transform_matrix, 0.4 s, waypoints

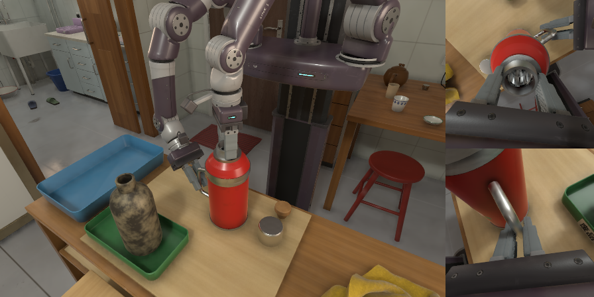R 459 -109 95, 24 71 -67, 95 -32 -1, 15. L 454 -16 261, 0 0 -100, -69 -72 0, 53. Base. Camera 902 267 627, -68 -45 -57, -54 84 -2
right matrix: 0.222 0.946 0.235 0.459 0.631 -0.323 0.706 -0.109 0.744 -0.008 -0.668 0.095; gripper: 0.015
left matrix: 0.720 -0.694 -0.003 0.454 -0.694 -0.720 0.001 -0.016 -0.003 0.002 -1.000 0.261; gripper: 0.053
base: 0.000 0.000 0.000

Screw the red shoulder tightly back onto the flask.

right matrix: 0.221 0.946 0.236 0.459 0.631 -0.324 0.705 -0.109 0.743 -0.007 -0.669 0.095; gripper: 0.000
left matrix: 0.720 -0.694 -0.003 0.453 -0.694 -0.720 0.000 -0.016 -0.002 0.001 -1.000 0.253; gripper: 0.043
